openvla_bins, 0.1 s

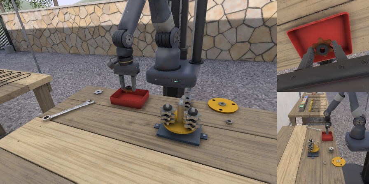R -47 -20 740, 7 89 46, -92 -12 38, 46. Base. Camera 1210, -7 -89 -46

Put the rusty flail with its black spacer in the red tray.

128 133 131 128 128 128 82 128 128 128
